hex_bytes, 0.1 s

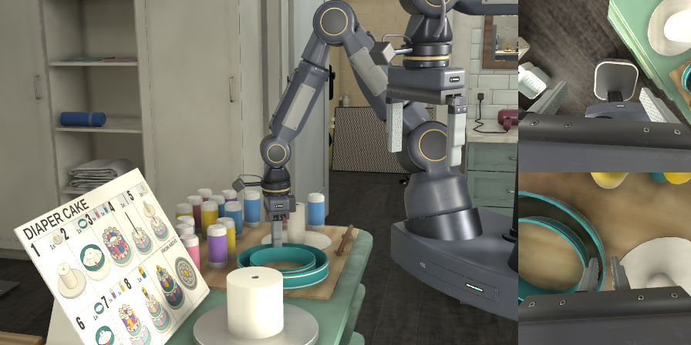R 30 532 1525, 0 100 0, -11 0 99, 19. L 233 200 969, 0 100 0, -50 0 87, 110. Base. Camera 576, 0 23 97, 100 2 0

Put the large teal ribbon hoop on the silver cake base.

7FD800804800800800D3E800800800800800800000800800800
